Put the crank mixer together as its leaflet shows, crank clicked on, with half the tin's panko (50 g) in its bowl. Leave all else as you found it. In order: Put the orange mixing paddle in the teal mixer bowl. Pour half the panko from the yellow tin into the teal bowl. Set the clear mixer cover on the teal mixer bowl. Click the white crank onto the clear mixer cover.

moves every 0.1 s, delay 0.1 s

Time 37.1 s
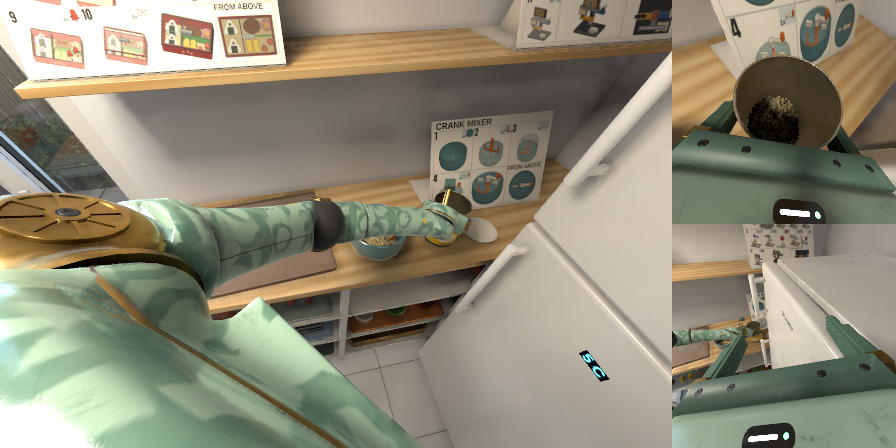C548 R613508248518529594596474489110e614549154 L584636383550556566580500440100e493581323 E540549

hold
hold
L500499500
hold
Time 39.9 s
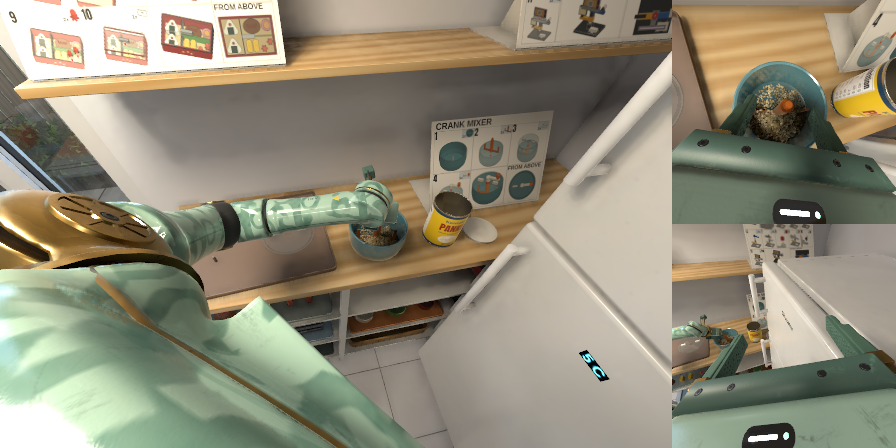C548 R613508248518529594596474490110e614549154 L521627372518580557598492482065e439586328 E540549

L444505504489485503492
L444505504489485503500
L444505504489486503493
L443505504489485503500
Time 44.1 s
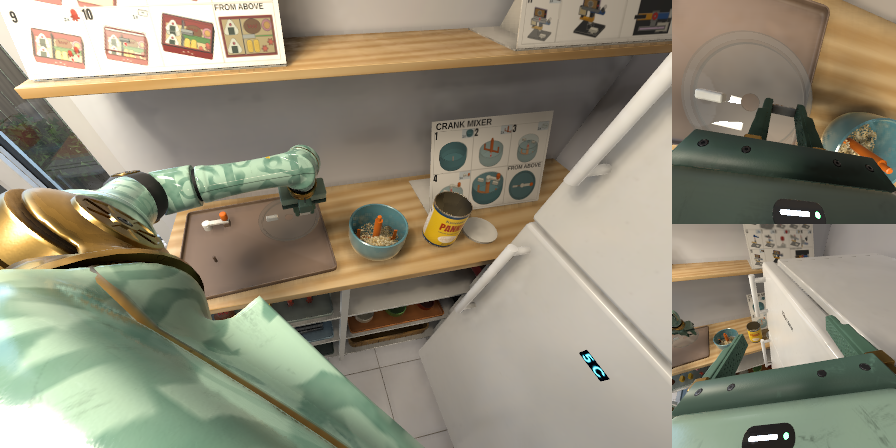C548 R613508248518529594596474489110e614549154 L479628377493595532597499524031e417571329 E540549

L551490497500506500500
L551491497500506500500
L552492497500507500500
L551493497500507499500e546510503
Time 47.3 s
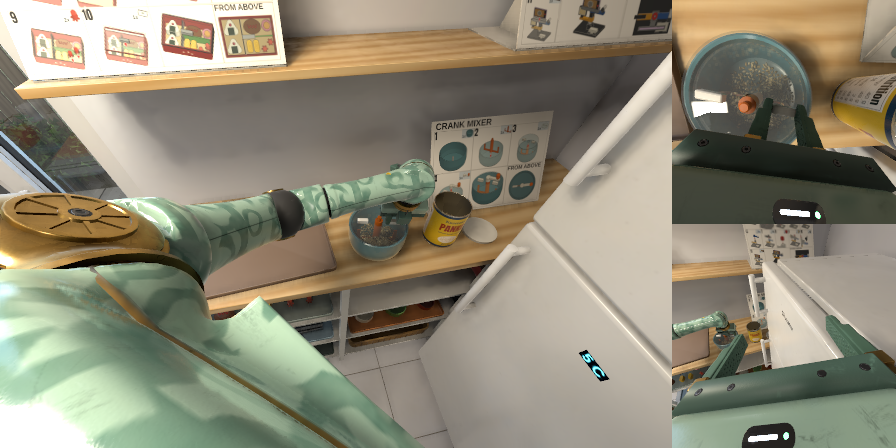C548 R613508248518529594596474489110e614549155 L542636374501595533600500497031e474583331 E540549

hold
L499503500
L499495500
L499485500
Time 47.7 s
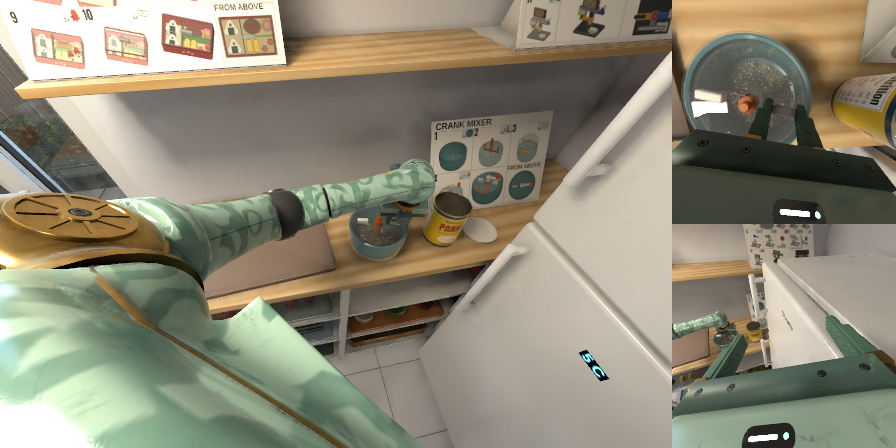C548 R613508248518529594596475489110e614549154 L541635374501595532600500497031e473583331 E540549

L500472500
L500466499
L500467499
L500472499
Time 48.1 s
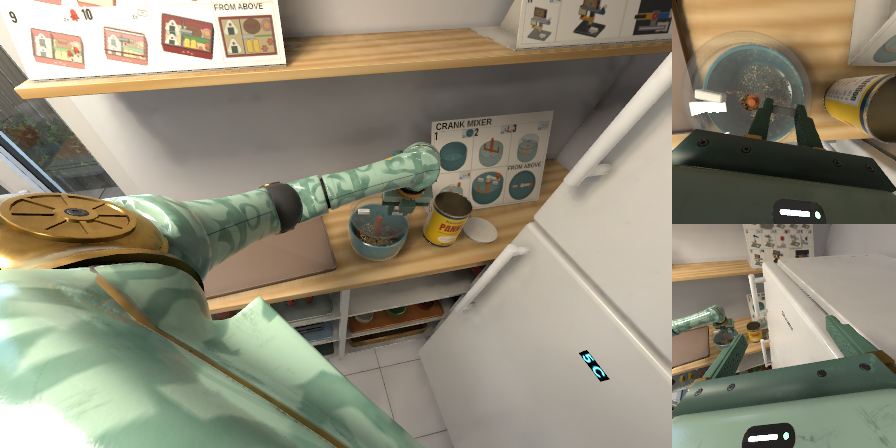C548 R613508248518529594596474489110e614549154 L542623374501594533600500496031e473579333 E540549

L500483500
hold
hold
L500499499
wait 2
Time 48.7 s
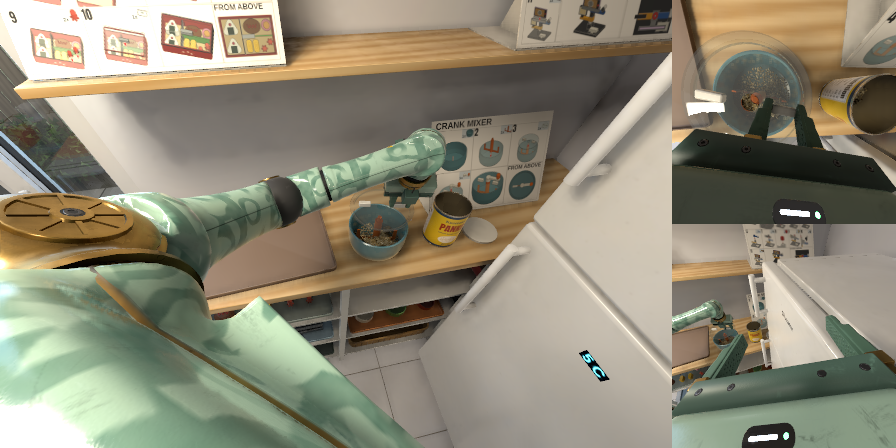C548 R613508248518529594596474489110e614549154 L542618374501595533600500496031e473578334 E540549

hold
L499511500494500500500
L499523500488500500500
L499526500487500500500
L500522499490501500500
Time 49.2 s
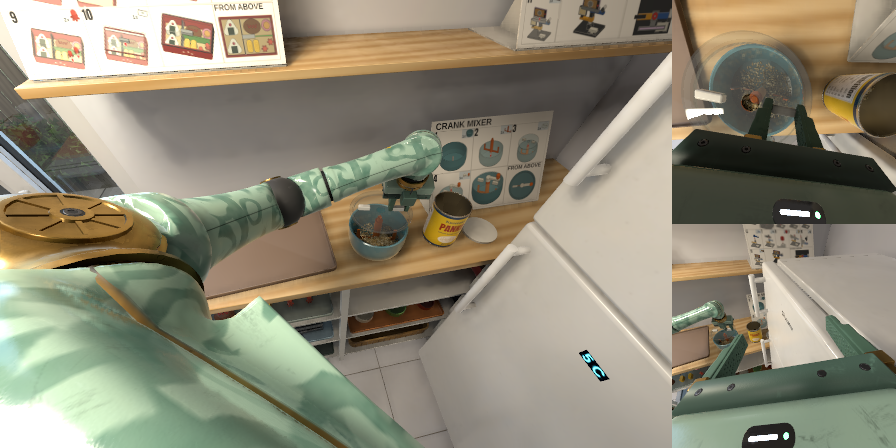C548 R613508248518529594596474489110e614549154 L542624374501597524600500497031e475578333 E540549

L500517499494501500500
L499512500
L499506502
L500502503500500501500
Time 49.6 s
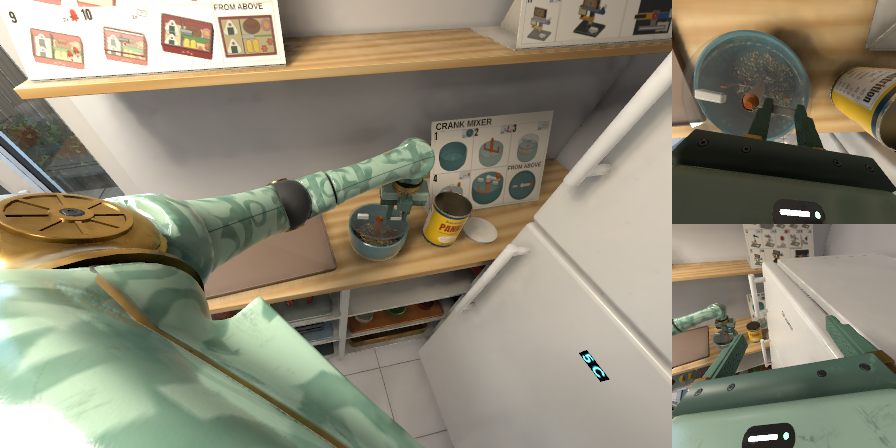C548 R613508248518529594596474489110e614549154 L541632374501599514600499496031e477579332 E540549

L500500504
L500500504500500500500
L499503503504500500500
L499506502508500499500
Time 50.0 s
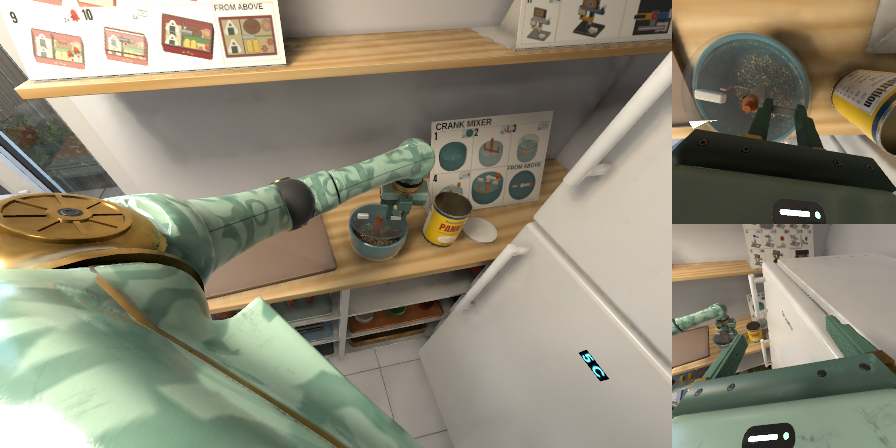C548 R613508248518529594596474489110e614549155 L542632375500599514600500497031e478578332 E540549

L499507502509501499500
L499506501509501500500
L499506501509501500500
L499506500508501499500
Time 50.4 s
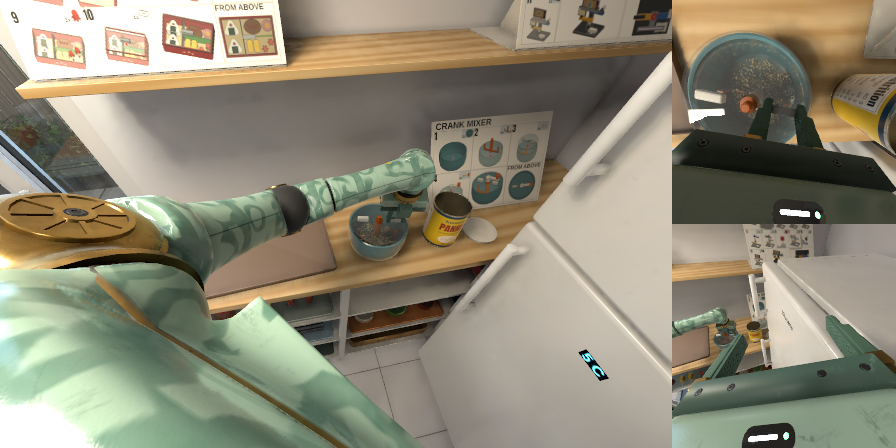C548 R613508248518529594596474489110e614549155 L542635374500596527600501497031e475582331 E540549

L499505500505501499500
L499504500502500500500
hold
hold
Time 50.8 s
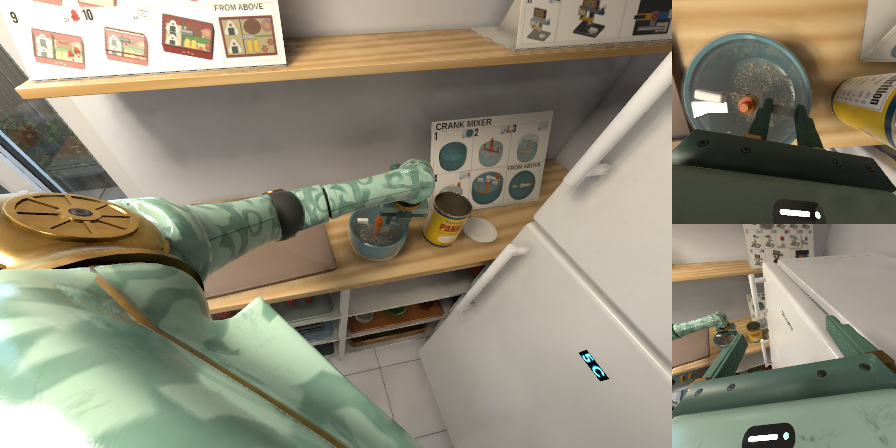C548 R613508248518529594596474489110e614549154 L542636374501595532600500496031e474583331 E540549

L499502500500500500510
L499500500
hold
hold
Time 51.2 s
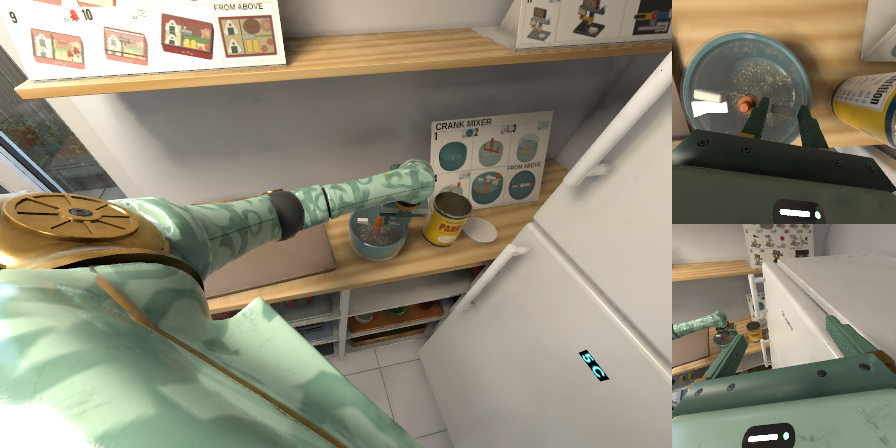C548 R613508248518529594596474489110e614549154 L542636374501595532600500496041e474583330 E540549

hold
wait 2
L500482494
L497465489
L487464489501496500500
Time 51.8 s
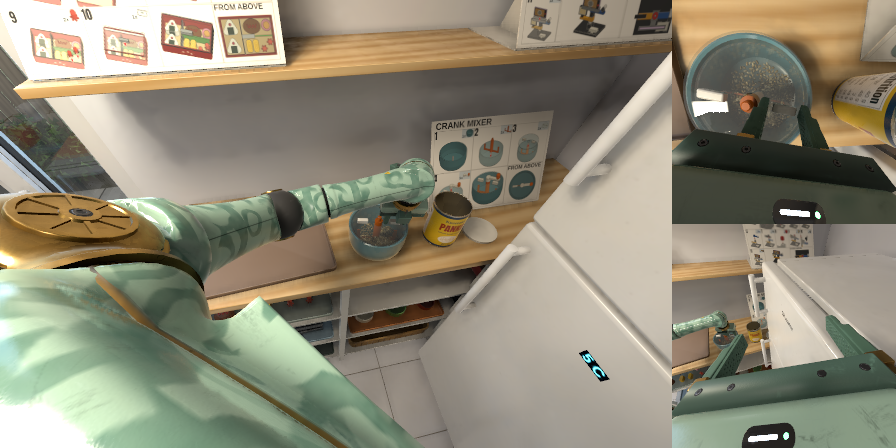C549 R613508248518529594596474489110e614549154 L541631372501595532600500496041e472582331 E540549

L473473493501491501500
L460488500501486502500
L451501506501483502500
L447506508501481502500e465505499
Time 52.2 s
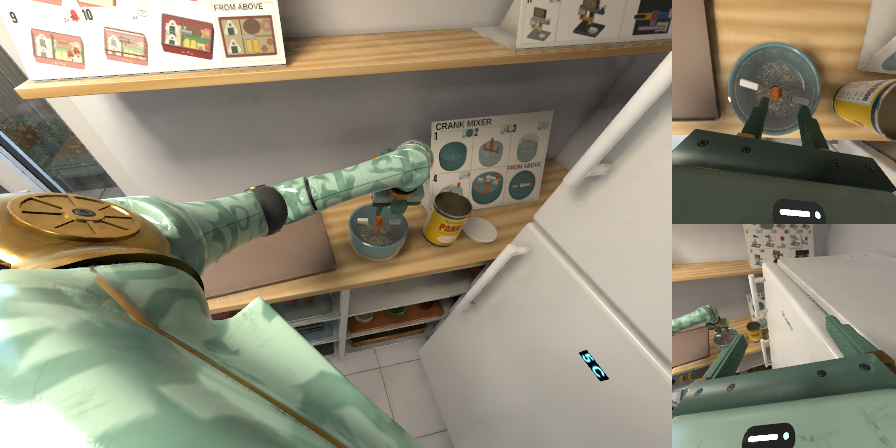C548 R613508248518529594596474490110e614549154 L528622371495594534599501511041e461583333 E540549

L446507507501481502503e465504498
L447507507501482502500
L446507507501481502500
L446507507501481502500
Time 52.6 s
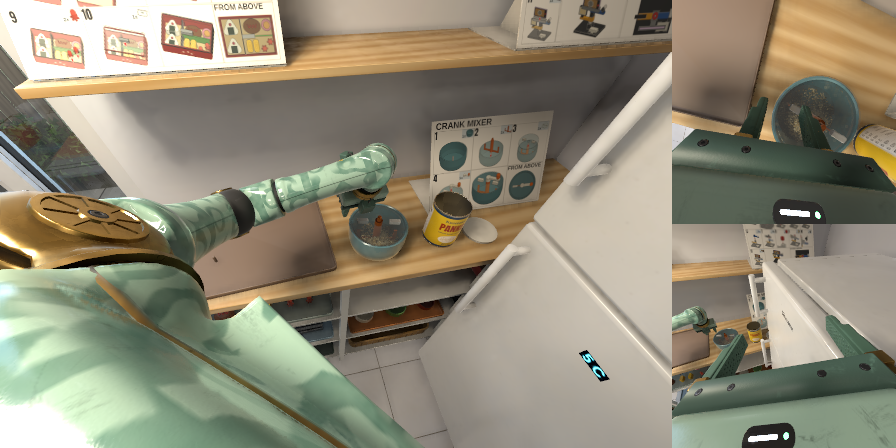C548 R613508248518529594596474490110e614549154 L505625374484593533592503538044e445583332 E540549

L447506507502482503500
L447506506502482503500
L448507506501482502500
L448507506501482502500
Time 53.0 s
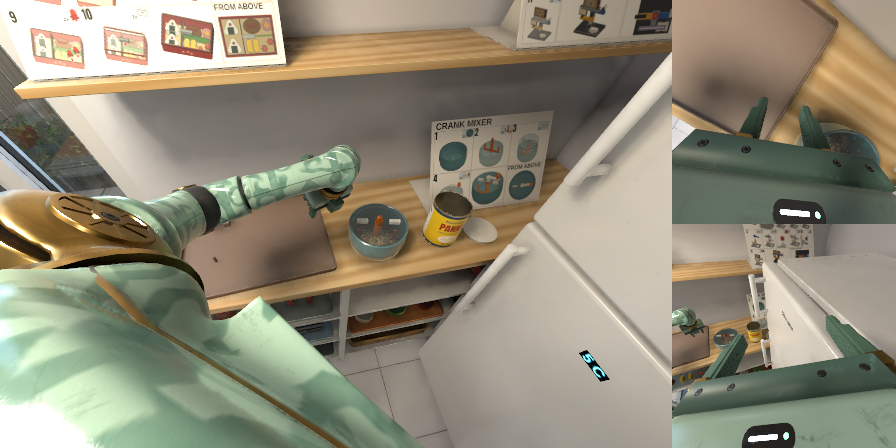C548 R613508248518529594596474490110e614549154 L482628376472591530578504562044e430579331 E540549

L447506507501482502500
L448506506502482502500e473489493
L449506505502482502500
L448507506501481502500
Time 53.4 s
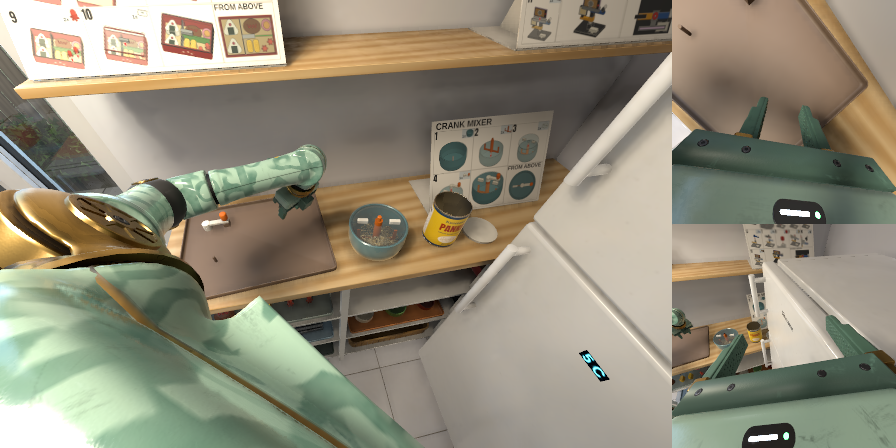C548 R613508248518529594596474490110e614549154 L460631379463590523559504581044e418574328 E540549

L448506506501482502503
L448506505502482502500
L448506505502482502500
L449506505501482502500
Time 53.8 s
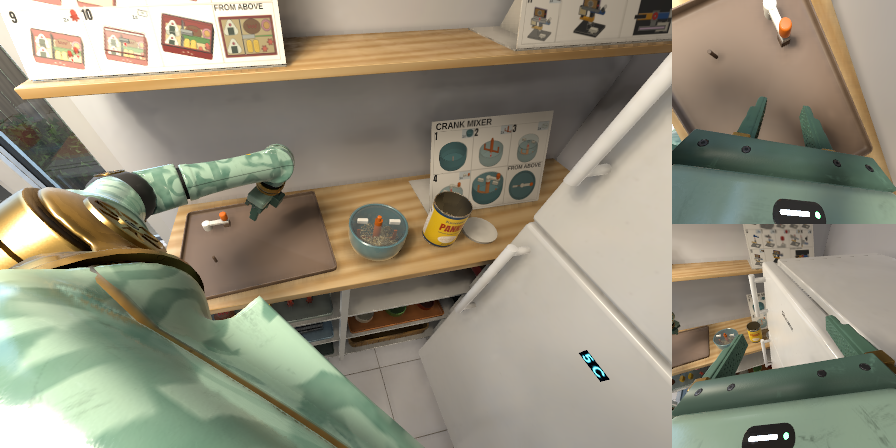C548 R613508248518529594596474490110e614549154 L437634381455588513534503594047e409567326 E540549

L449506505501482502500
L449506505502482502500
L451506505502483502500
L460505504502486502500
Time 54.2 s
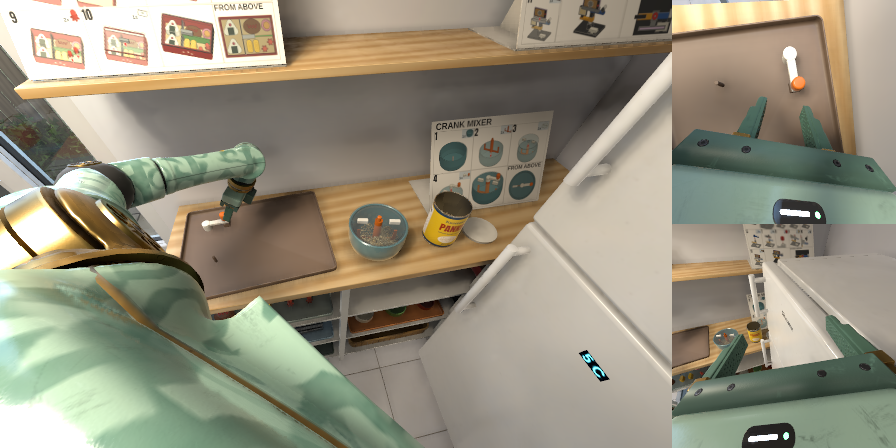C548 R613508248518529594596474490110e614549154 L415637384451587502507501600047e406563325 E540549

L471503502501490501500
L485501501500495501500
hold
L500500500501500500500
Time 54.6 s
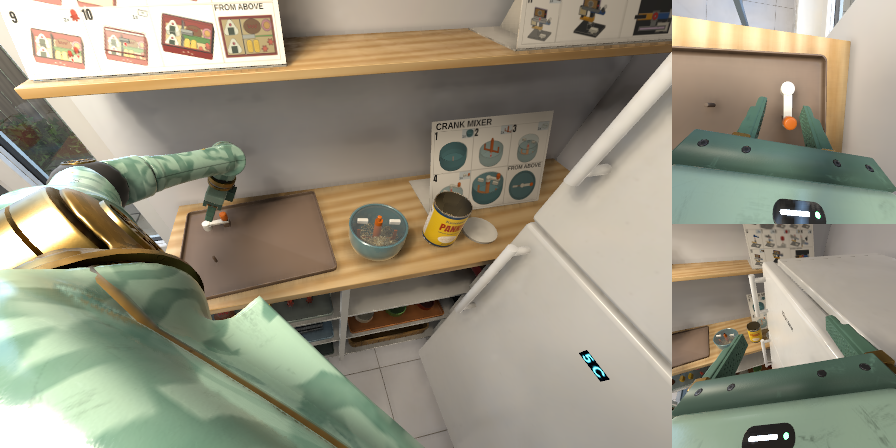C548 R613508248518529594596474489110e614549154 L404638385450586497494500600047e406563325 E540549

hold
L500500500500500500500
hold
hold
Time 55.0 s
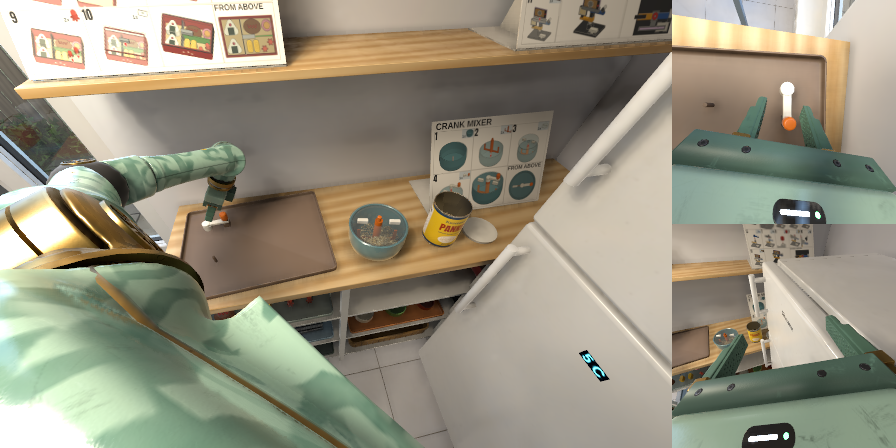C548 R613508248518529594596474489110e614549154 L404638385450586497494500600047e406563325 E540549

L492512501
L485524502500501500500
L483527501
L485525501500501500500
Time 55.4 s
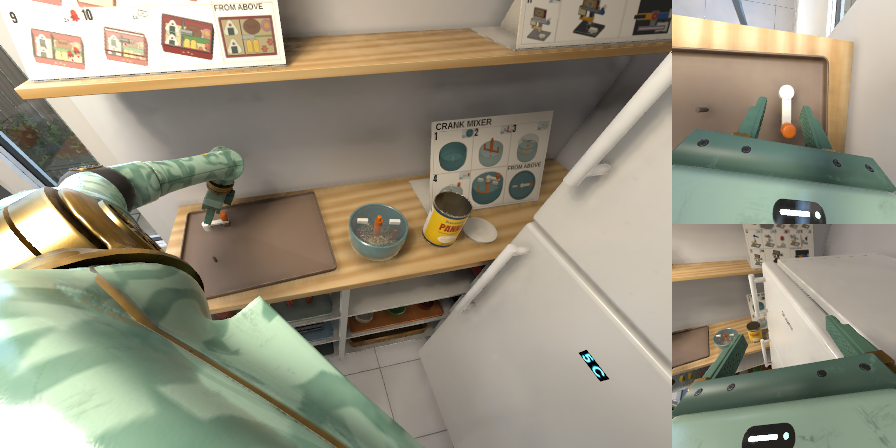C548 R613508248518529594596474489110e614549154 L400645385450586497494500600047e408568324 E540549

L487522501
L489518500
L491514499
L494511499
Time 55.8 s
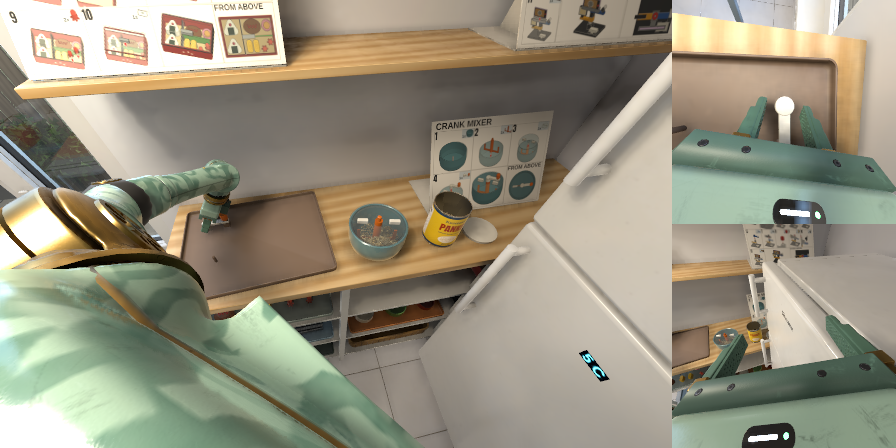C548 R613508248518529594596474489110e614549154 L394654386450586497495500600047e411573324 E540549

L497506500
L499502500
hold
L499501500500501501460
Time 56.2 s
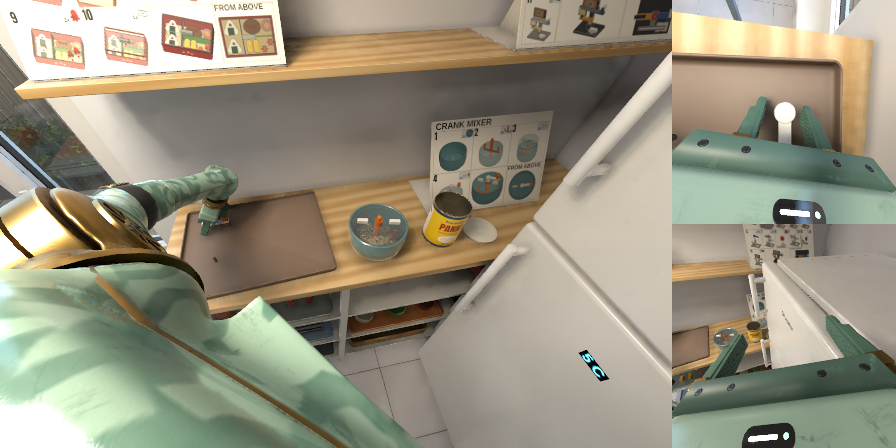C548 R613508248518529594596474489110e614549154 L393656386450586497495500600047e412574324 E540549

L499501500500501500460
L499501499500500500463
L500501499
hold
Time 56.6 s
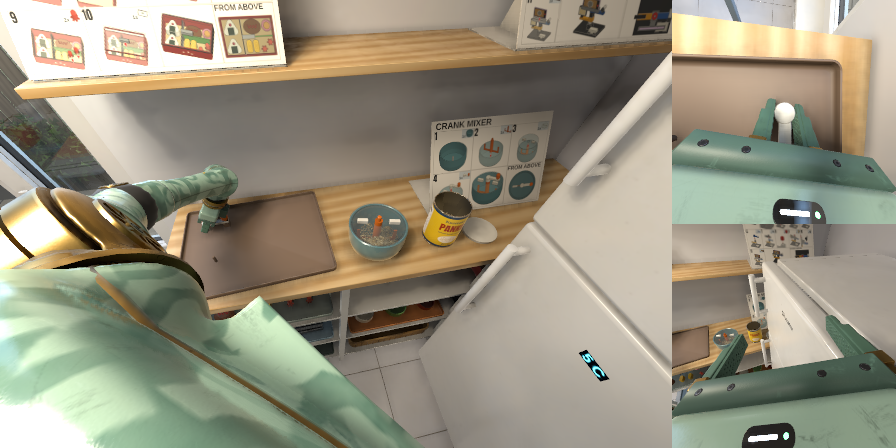C548 R613508248518529594596474489110e614549154 L393656386449586498496500600025e412574324 E540549

hold
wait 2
L501483500
L504464501500500499500
L513454501
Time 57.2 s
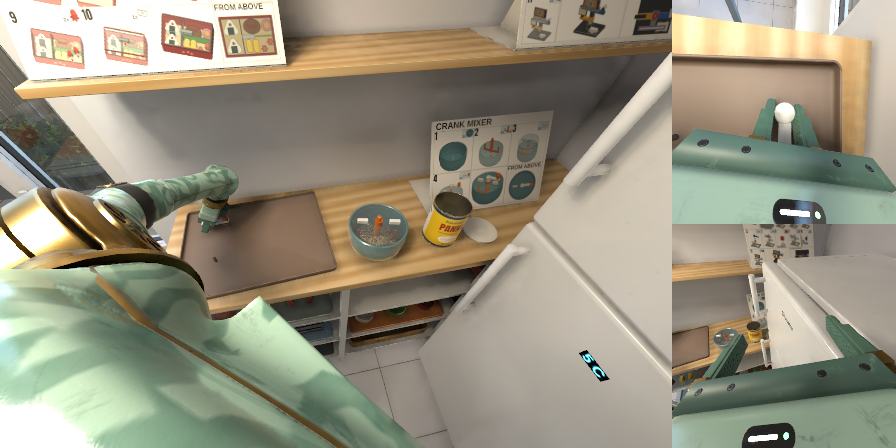C549 R613508248518529594596474489110e614549154 L394651386449586498496500600025e408569324 E540549

L523454500
L532459500499505500500
L538467499499510500500
L540478498500513500500
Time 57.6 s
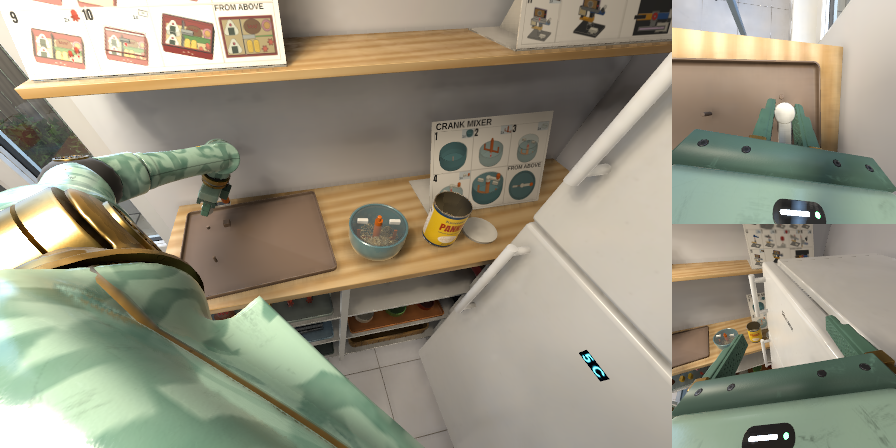C548 R613508248518529594596474489110e614549154 L405633386449586501501500600025e403558325 E540549

L539488497500516500500
L538494496500518500500
L538497496500519500500
L537498496500518499500
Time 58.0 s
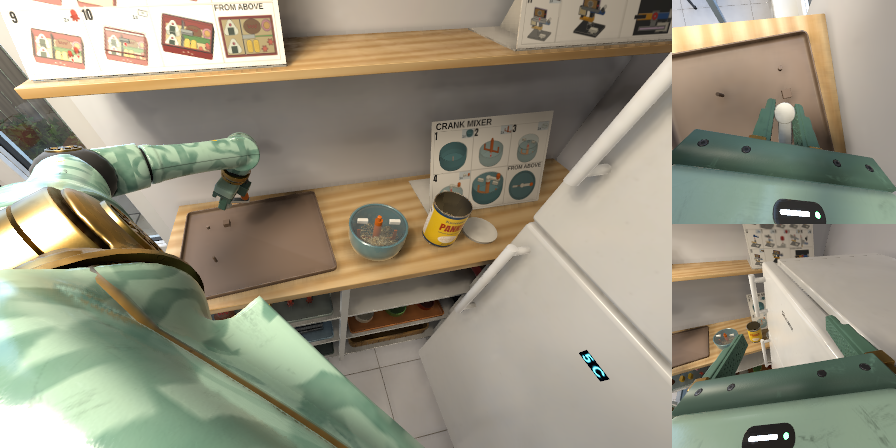C548 R613508248518529594596474489110e614549154 L422628384451586513526500597025e404559326 E540549

L537498496500518499500
L537498495500518500500
L538498495500518500500
L537499496500518500500
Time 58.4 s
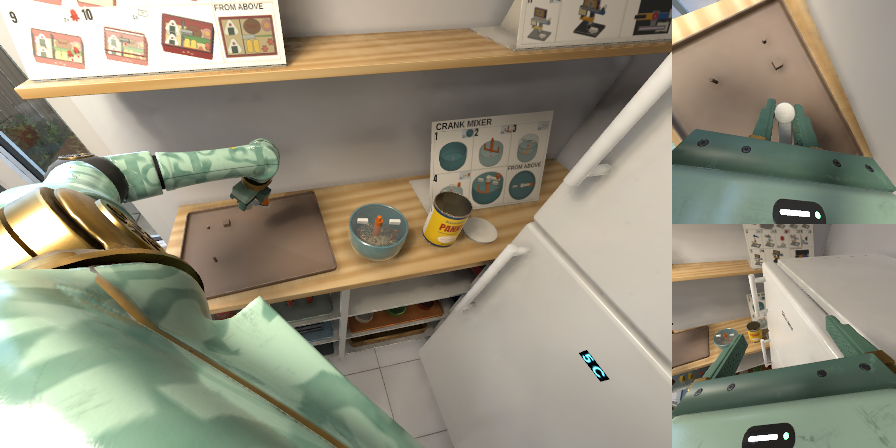C548 R613508248518529594596474489110e614549154 L438628382457586526551500586025e407564326 E540549

L537499496500518500500e510516500
L537498495500518500500e510516500
L537498495500518499500e511514500
L537498495500518499500
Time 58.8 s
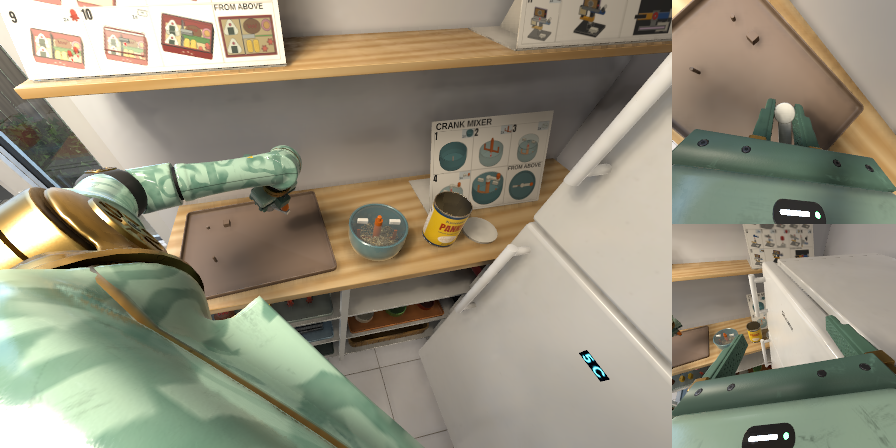C548 R613508248518529594596474489110e614549154 L455627381465586537573500569025e412570326 E540549

L538498495500518500500
L538499495501518500500
L538499495501519500500
L538498495500519499500
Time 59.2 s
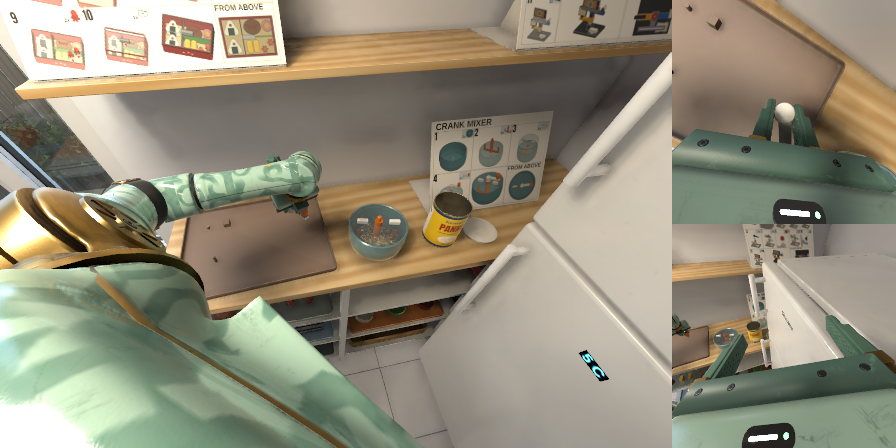C548 R613508248518529594596474489110e614549154 L471627379477586545589500546025e418576327 E540549

L537498494500518499500
L538498494500518500500
L539498494500518500500
L538498494500518499500
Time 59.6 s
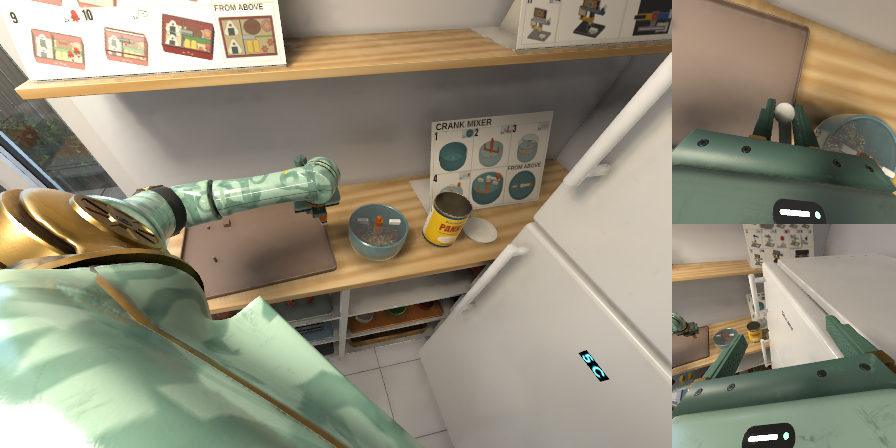C548 R613508248518529594596474489110e614549154 L486626377488586549597500523025e424579328 E540549

L537498493500518499500
L537498493500518500500
L538498493500518500500
L538498494500518499500
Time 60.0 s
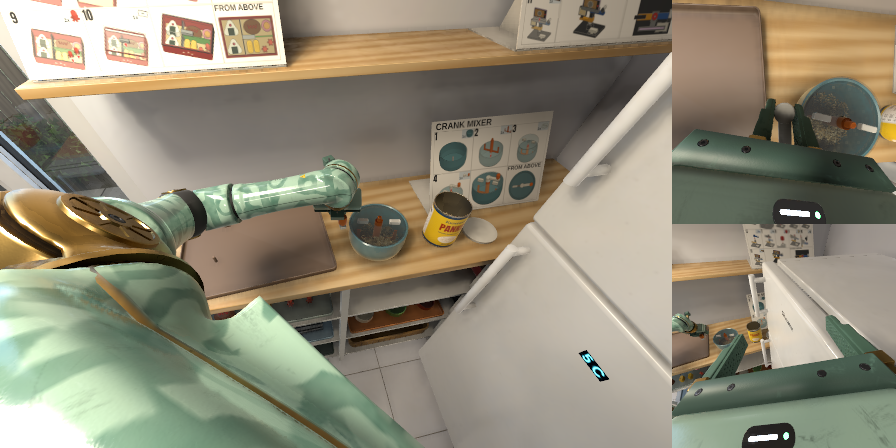C548 R613508248518529594596474489110e614549154 L505626374503586550600500493025e434583330 E540549

L538498493500518499500
L538498493501518499500
L536498493501518499500
L529498494500515500500
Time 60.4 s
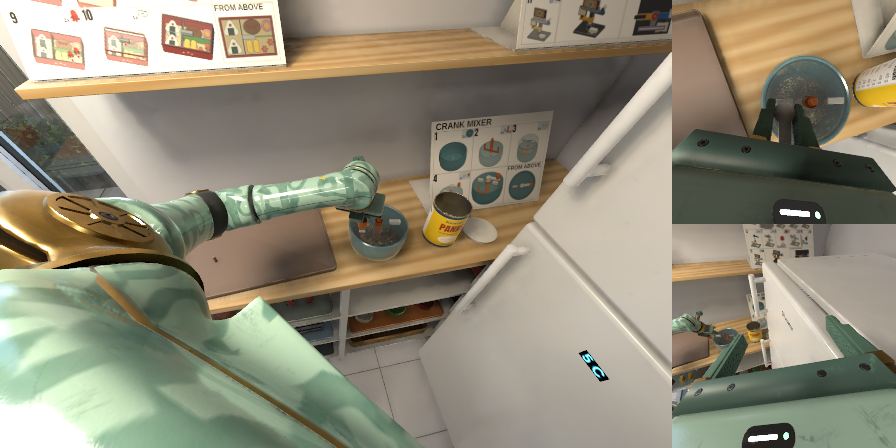C548 R613508248518529594596474489110e614549154 L519625371516586548595500469025e440584331 E540549

L521498495500510500500e513503500
L512499497500505499500e507504499
L504499499500502499500
L500499500
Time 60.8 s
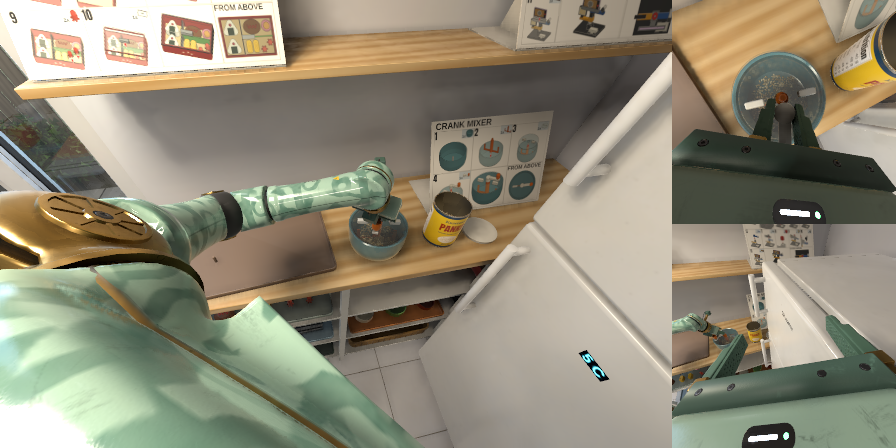C548 R613508248518529594596474489110e614549154 L529625369523586545589500454025e446584331 E540549

hold
hold
hold
L500500501
L500501503
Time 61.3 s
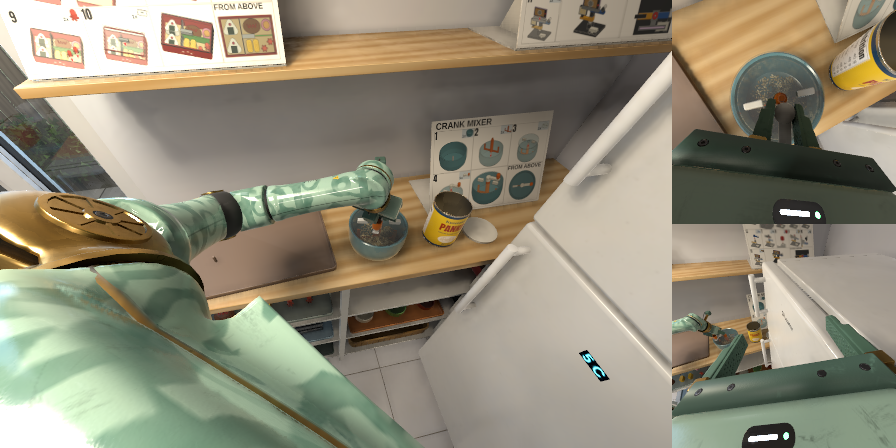C548 R613508248518529594596474489110e614549154 L529624369524586545589500454025e446584331 E540549

L501501504
L502501505
L502501505
L501501504500500501500
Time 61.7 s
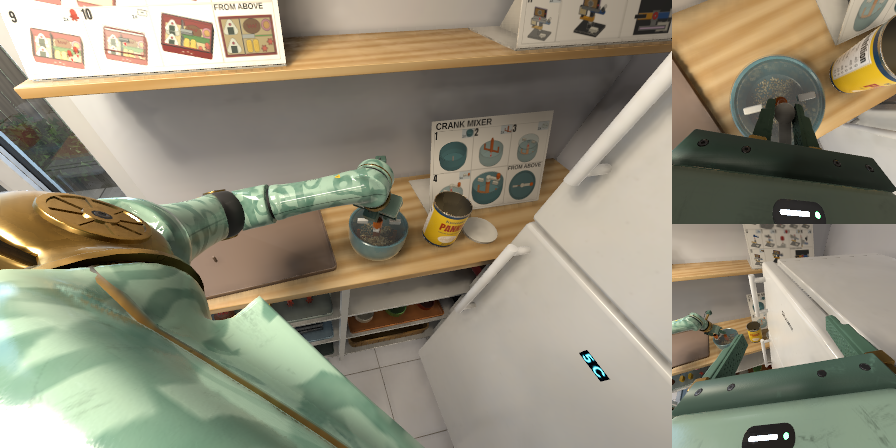C548 R613508248518529594596474489110e614549154 L530625371524586545589500454025e446584332 E540549

L501501505
L501501505
L501501504
L501503503
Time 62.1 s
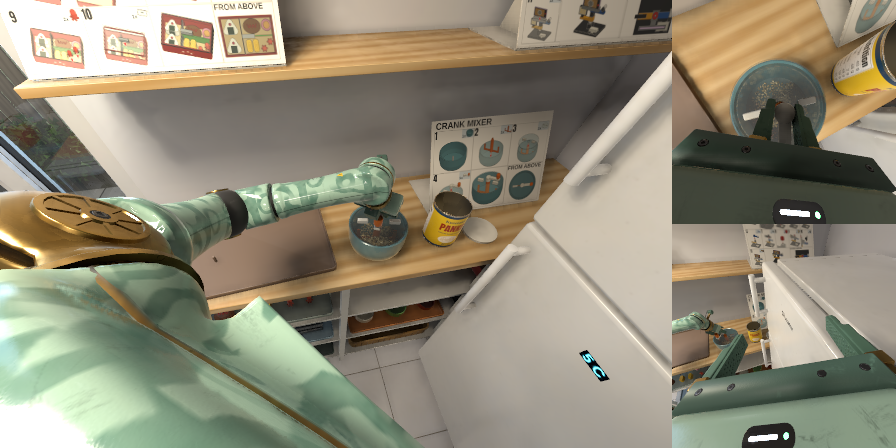C548 R613508248518529594596474489110e614549154 L530626373523586545589500454025e448584332 E540549

L500504502
L500505501
L500505500
L500505499
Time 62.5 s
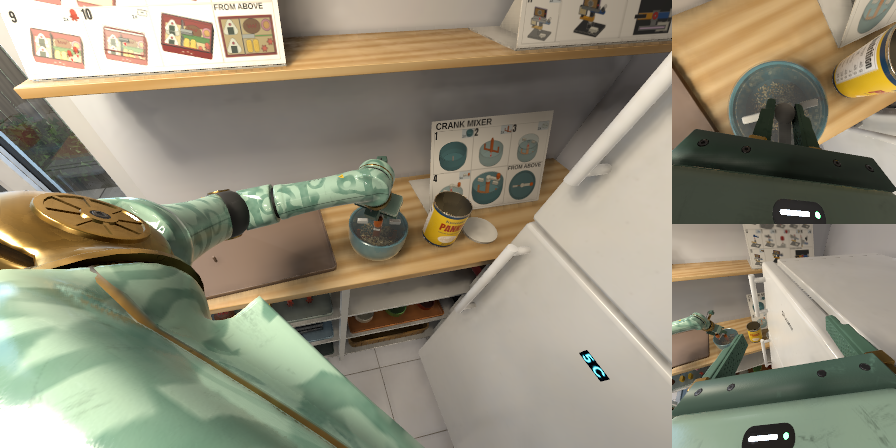C548 R613508248518529594596474489110e614549154 L531628374523586545589500454025e448584332 E540549

L499505499
L499505500
L500505500
L500505500
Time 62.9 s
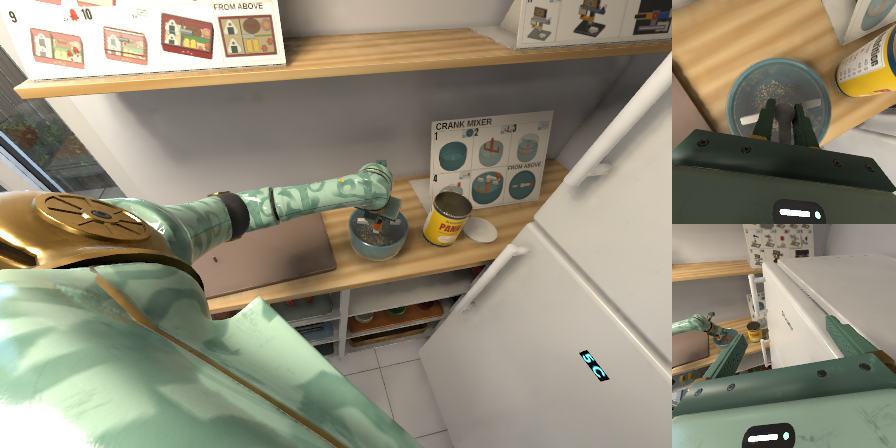C548 R613508248518529594596474489110e614549154 L531631374523586545589500454025e448585331 E540549

L500505500
L500505500
L500505499
L499507499
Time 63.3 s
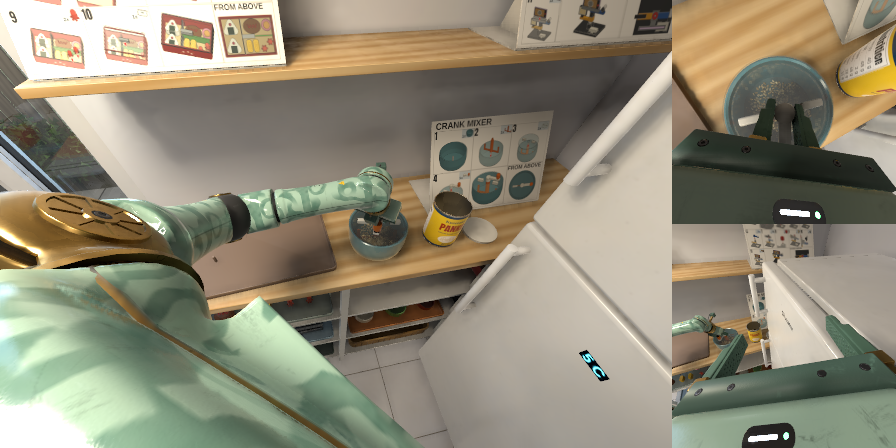C548 R613508248518529594596474489110e614549154 L531632374523586545589500454025e449585331 E540549

L499509499
L499512500
L499514500
L499516499
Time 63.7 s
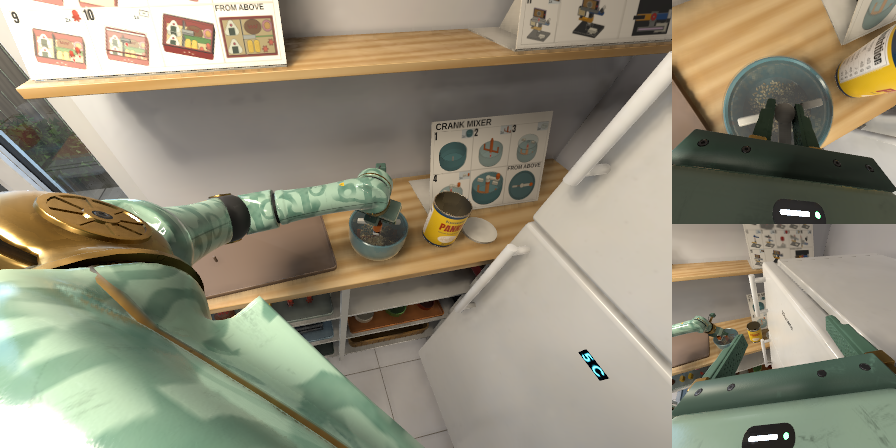C548 R613508248518529594596474489110e614549155 L531632375524586546589500454025e449586331 E540549

L499518499
L500501502500500500500
L499501500498500501500
hold
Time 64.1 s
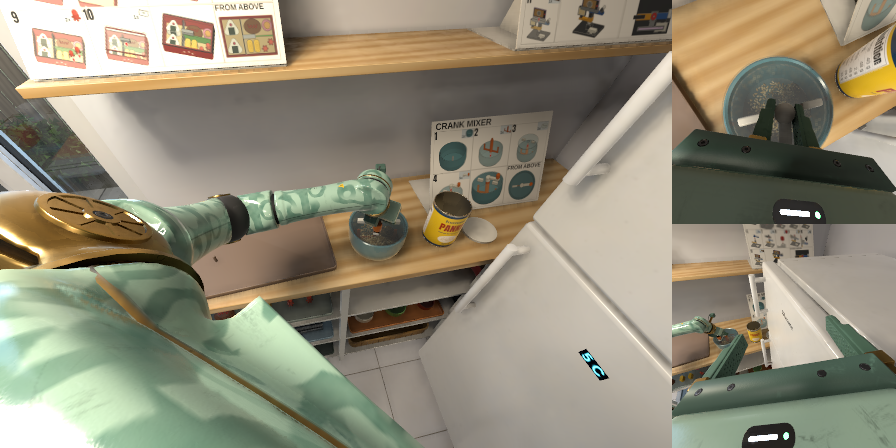C549 R613508248518529594596474490110e614549154 L531632375524586546589500454025e448585331 E540549

hold
L499501499500500500500
hold
L499501499499500500522
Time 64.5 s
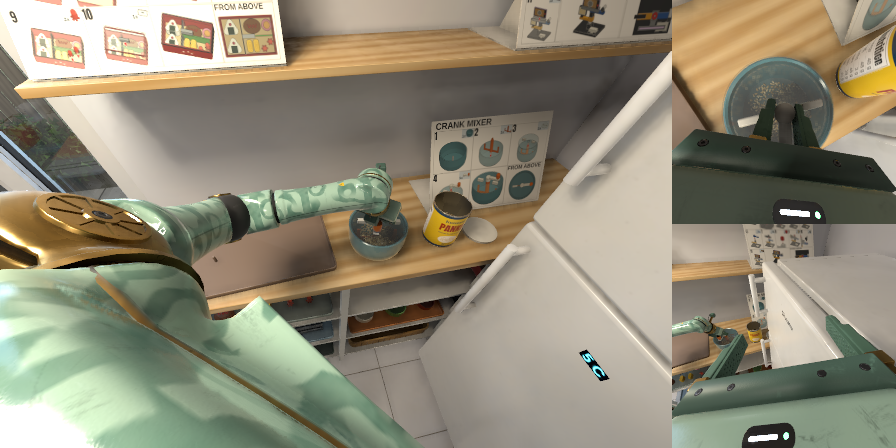C548 R613507248518529594596474489110e614549154 L531632375524586546589500454025e448586331 E540549

L499501498498500501500
hold
hold
hold
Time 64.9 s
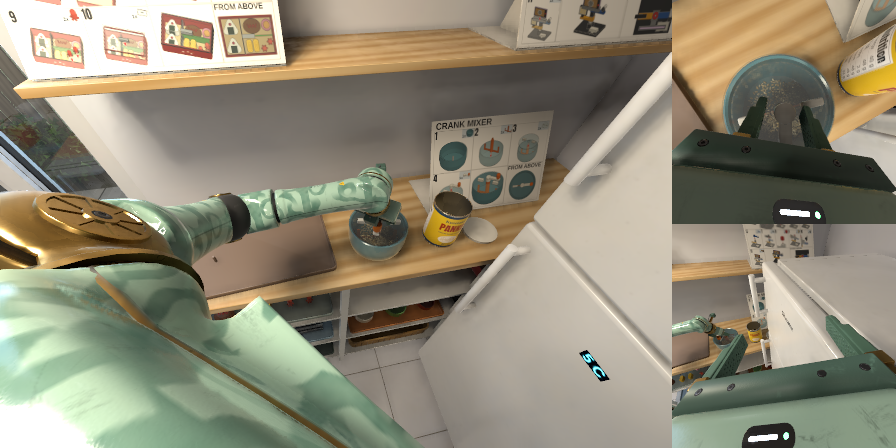C548 R613508248518529594596474489110e614549154 L531633374523587544589500454047e449585331 E540549

hold
L496487494501500499500
L493474487
L490471483501500500500
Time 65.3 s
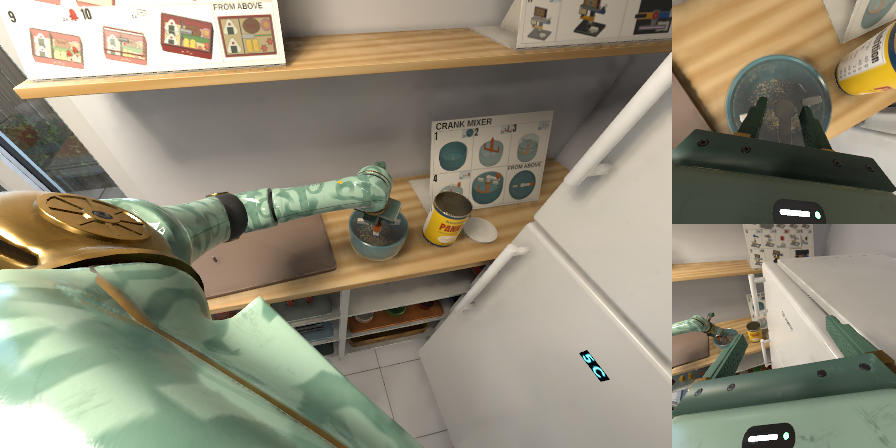C549 R613508248518529594596474489110e614549154 L530629372524586545589500454047e447585331 E540549

L489474480501500500500
L486479474
L483485468
L481490464
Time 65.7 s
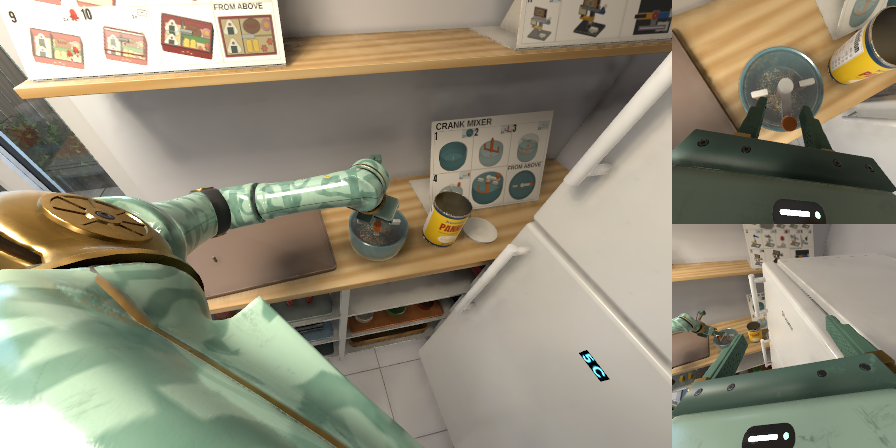C548 R613508248518529594596474490110e614549154 L524618360524585546588500453047e439583331 E540549

L481493465
L488496478
hold
hold
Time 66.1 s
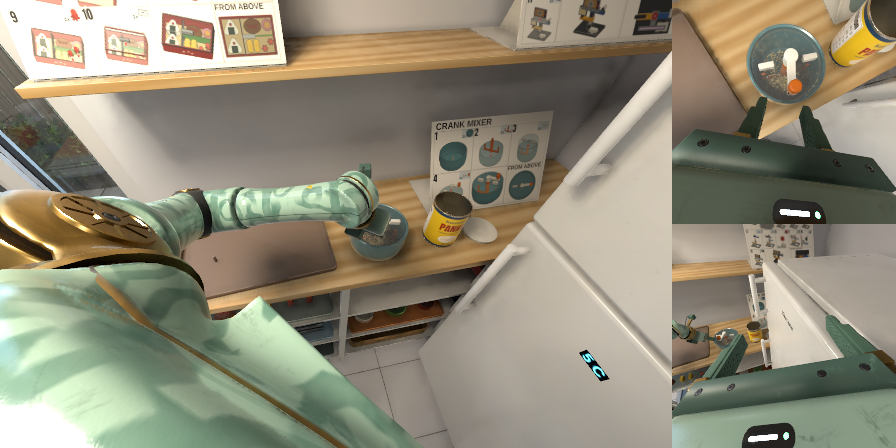C548 R613507248518529594596474489110e614549154 L519616351524585546589500453047e435582331 E540549

L500500500500500500500
hold
hold
L485488498500500500517
